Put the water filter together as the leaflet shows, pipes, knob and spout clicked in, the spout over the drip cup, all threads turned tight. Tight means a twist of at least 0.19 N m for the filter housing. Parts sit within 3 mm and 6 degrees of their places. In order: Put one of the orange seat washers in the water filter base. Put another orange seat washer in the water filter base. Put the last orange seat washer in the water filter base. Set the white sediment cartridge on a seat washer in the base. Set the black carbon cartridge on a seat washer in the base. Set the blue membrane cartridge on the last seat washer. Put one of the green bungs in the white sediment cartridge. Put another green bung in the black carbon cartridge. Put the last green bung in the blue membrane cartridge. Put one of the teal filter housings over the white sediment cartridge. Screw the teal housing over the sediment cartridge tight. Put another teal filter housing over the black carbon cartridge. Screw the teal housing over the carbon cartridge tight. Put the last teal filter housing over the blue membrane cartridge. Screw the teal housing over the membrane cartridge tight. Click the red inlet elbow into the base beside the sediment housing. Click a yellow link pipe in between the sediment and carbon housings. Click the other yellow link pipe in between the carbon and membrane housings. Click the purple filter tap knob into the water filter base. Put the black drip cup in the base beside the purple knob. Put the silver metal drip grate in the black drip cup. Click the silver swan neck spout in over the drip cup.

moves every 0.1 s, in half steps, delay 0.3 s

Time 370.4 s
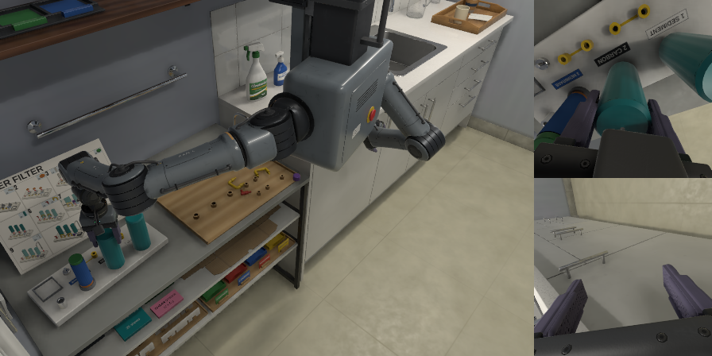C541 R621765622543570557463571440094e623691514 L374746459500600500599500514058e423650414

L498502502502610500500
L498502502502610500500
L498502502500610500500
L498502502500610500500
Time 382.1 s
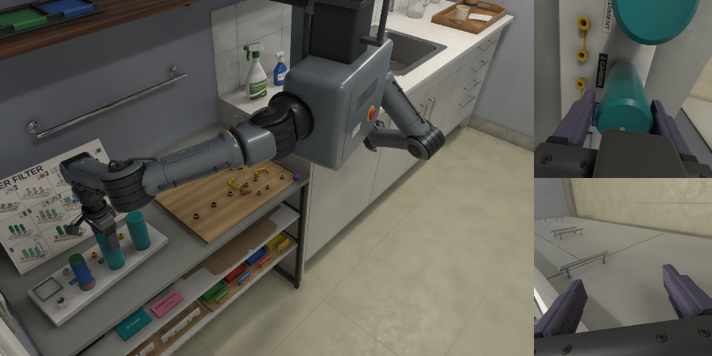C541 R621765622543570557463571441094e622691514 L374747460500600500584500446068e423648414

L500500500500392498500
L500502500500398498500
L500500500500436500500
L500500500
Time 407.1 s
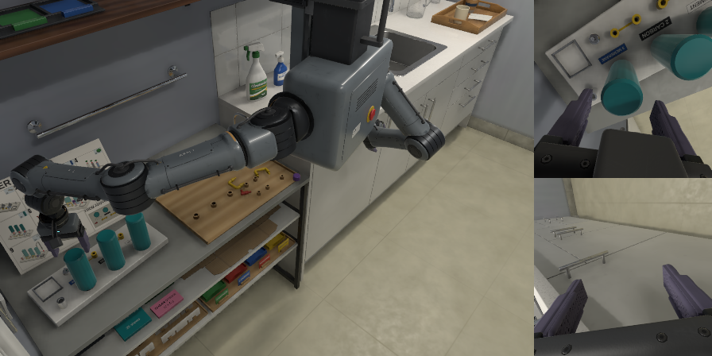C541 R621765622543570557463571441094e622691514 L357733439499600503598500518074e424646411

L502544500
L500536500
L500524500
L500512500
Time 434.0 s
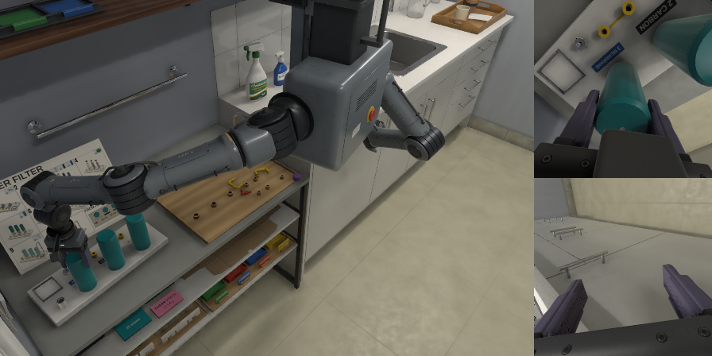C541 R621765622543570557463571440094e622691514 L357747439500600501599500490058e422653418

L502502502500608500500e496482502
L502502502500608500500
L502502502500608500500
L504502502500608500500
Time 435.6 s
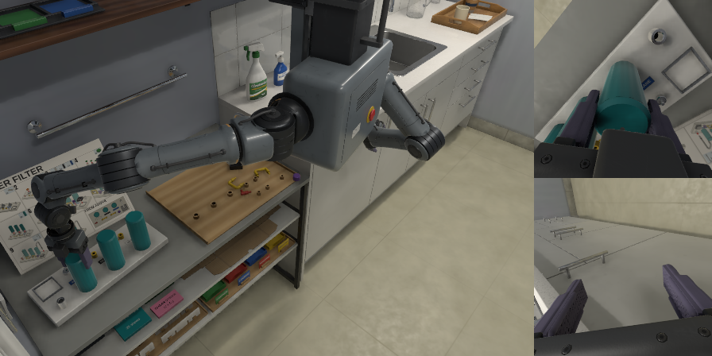C541 R621765622543570557463571441094e623691514 L357747439500600501401500516059e420641421

hold
L502500502500500500516
hold
hold
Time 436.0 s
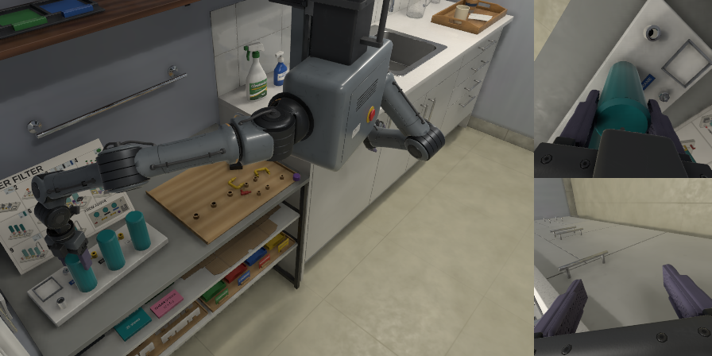C541 R621765622543570557463571441094e623691514 L357747439500600500402500522058e420641421

hold
hold
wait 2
L500500500
hold
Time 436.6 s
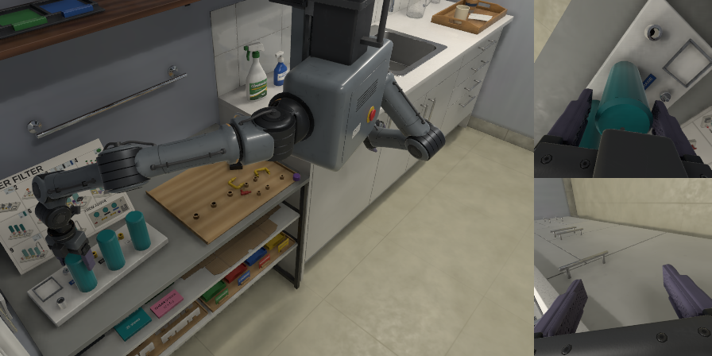C541 R621765622543570557463571441094e623691514 L357747439500600500402500522074e420641420

hold
L500472500
L500442500500498500500
L504416504500496500500
L515406513500496500500
L533410531500492500500
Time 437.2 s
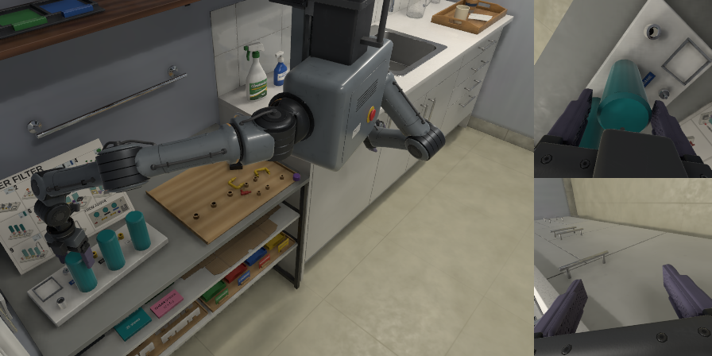C541 R621765622543570557463571441094e623691514 L358743440500600501402500522074e420639420

L550428546498490498497
L565460561500490498500e514476477
L576490570500490498500
L578514572500490498500
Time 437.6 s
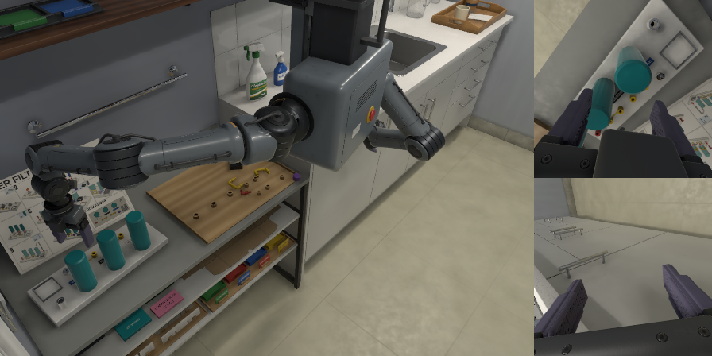C541 R621765622543570557463571440094e623691514 L363724444499600501401499517074e424630412

L576526572500490500500
L576530572500492500500
L576532570502492498500
L574534570502490498497
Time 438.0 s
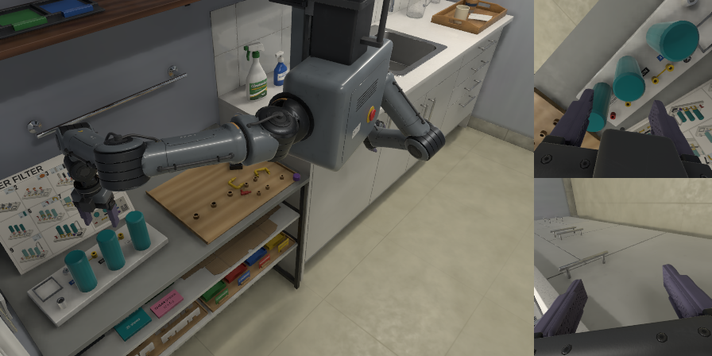C541 R621765622543570557463571441094e623691514 L379723459500600500400500509071e426628409

L574532570500490500500e483506536
L574532572500492500500e480504548
L576532570500492500500
L576532570502490500500
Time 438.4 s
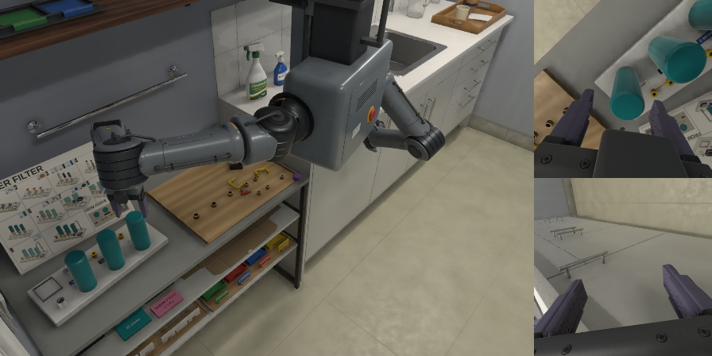C541 R621765622543570557463571441094e622691514 L395730474500600500400500502071e423631412

L574532570502490500497
L574532570500492500500
L574532572500492500500e485520582
L576532570500492500500e487520587
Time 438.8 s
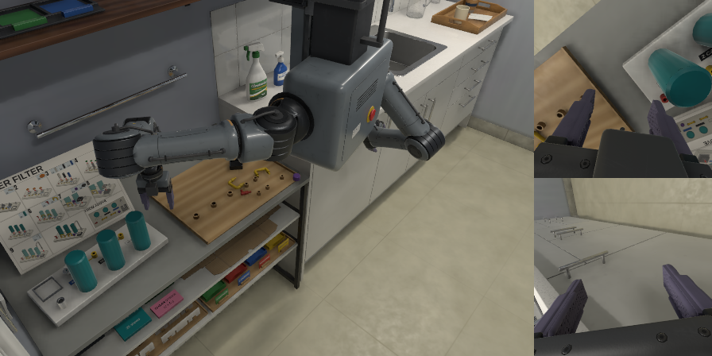C541 R621765622543570557463571441094e622691514 L412737490500600500400500495065e419633424

L576532570500492500500
L574532570500490500500
L574530570500490498497
L574530570502492500500
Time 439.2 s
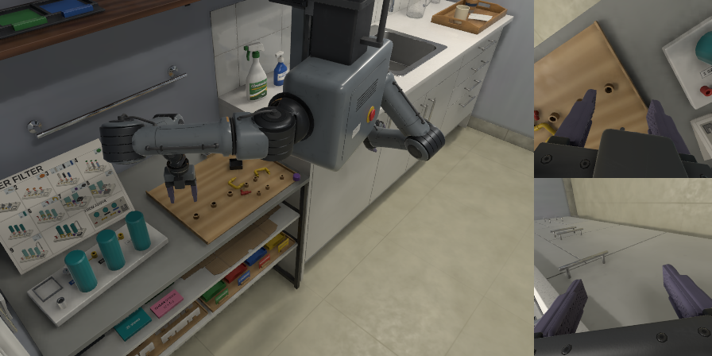C541 R621765622543570557463571441094e622691514 L429744506500600500401500489065e416637441

L574532570502492500496
L576532570500490500500
L574532570500490500500e534534596
L574532572500492500500
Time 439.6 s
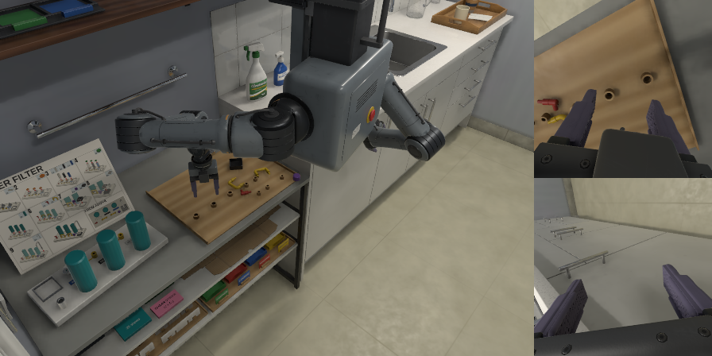C541 R621765622543570557463571441094e623691514 L445751521500600500402500482065e417645461

L574532570500492500500
L574532570502492500500
L572530566502492500497
L552534548500494500497
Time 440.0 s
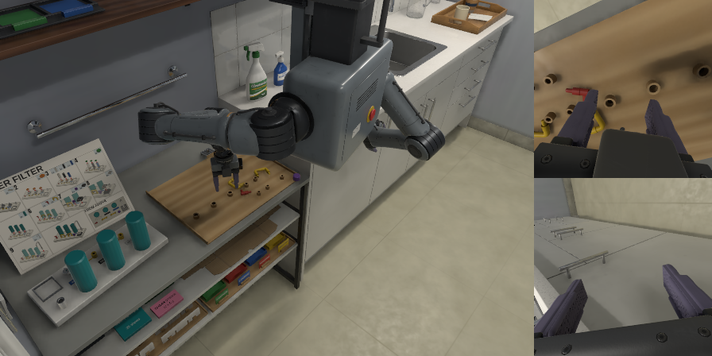C541 R621765622543570557463571441094e622691514 L460757535500600500403500476061e424653481

L530536528500496500500
L511524511500498500497
hold
L500500500
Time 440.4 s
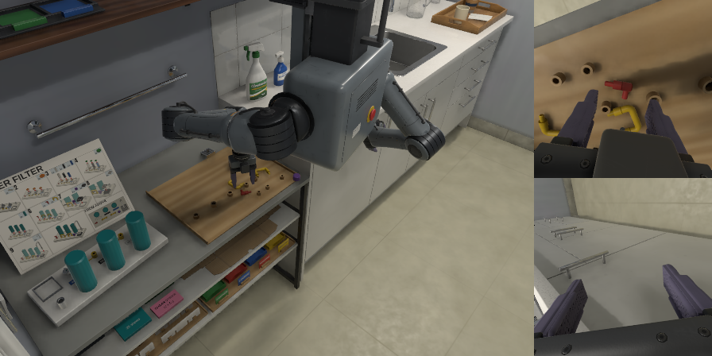C541 R621765622543570557463571441094e622691514 L475765548500600500404500471061e435661497

hold
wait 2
L498524502
L498546502
L500546502
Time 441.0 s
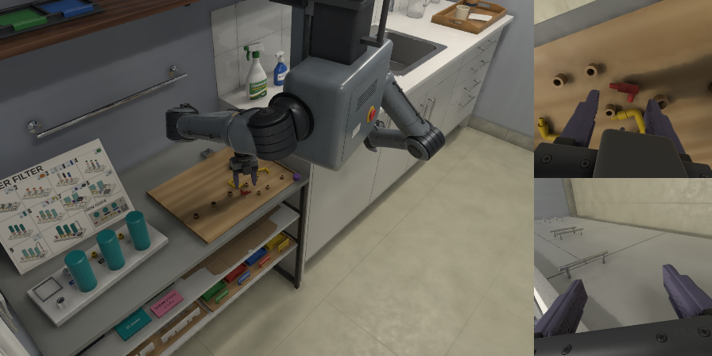C541 R621765622543570557463571441094e622691514 L476768550500600500405500470058e437664498

L500536500
L500520502502498500500
L500506500
hold
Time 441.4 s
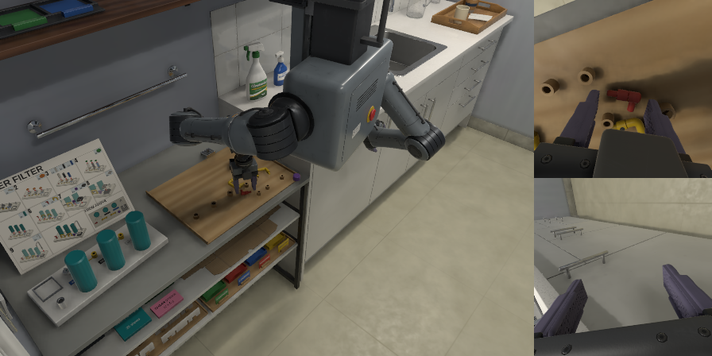C541 R621765622543570557463571441094e622691514 L476774550500600499405500470058e440668499

L500498500500500500495
L500500500
hold
hold
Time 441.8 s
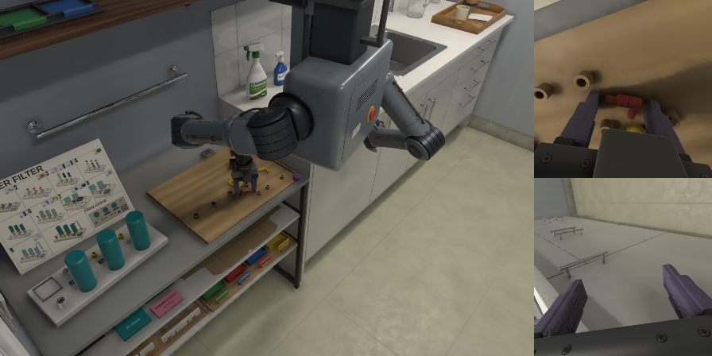C541 R621765622543570557463571441094e622691514 L476778550500600500405500469058e440669498

L500500500500500500495
hold
L500500500500500500495
hold
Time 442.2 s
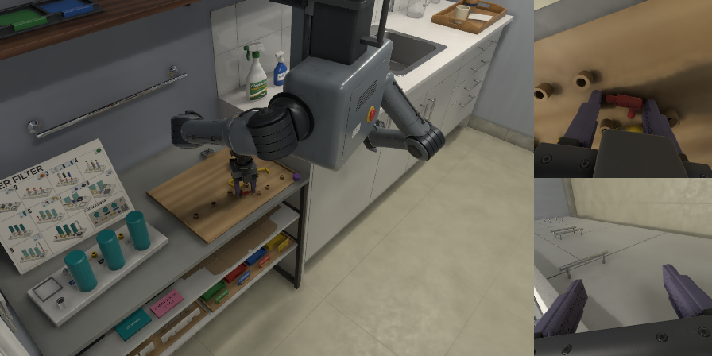C541 R621765622543570557463571441094e622691514 L476778550500600500405500469048e440669498

L500500500500500500495
hold
hold
hold
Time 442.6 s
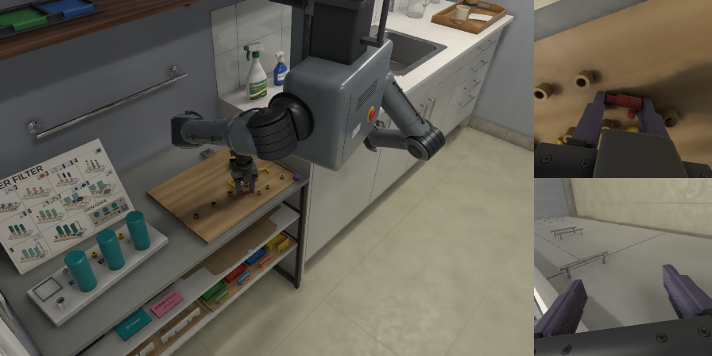C541 R621765622543570557463571441094e622691514 L476778550500600500405500469042e440669498

L500480498500500500495
L497464492
L483472465
L471490438
L466504425
L468510426e463490445
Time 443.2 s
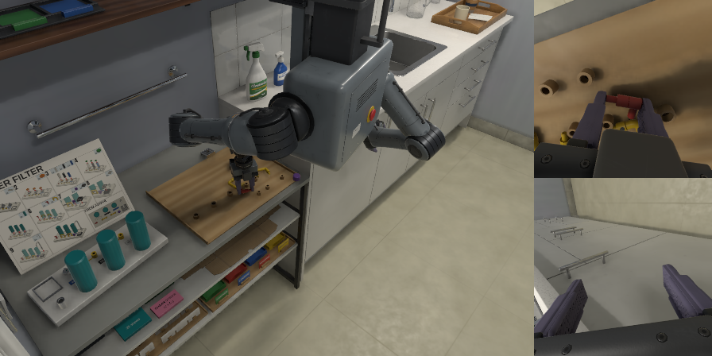C541 R621765622543570557463571441094e622691514 L476774549500600500405500469042e439667498

L475510444
L483510461
L490516479
L497522492
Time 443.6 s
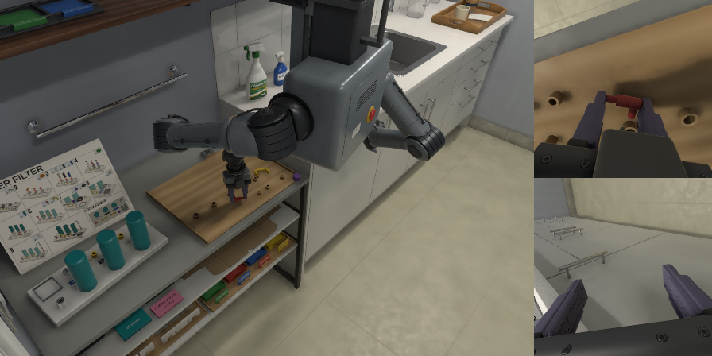C541 R621765622543570557463571440094e622691514 L469773535500600500405500469042e430665486

L500516500
hold
hold
hold
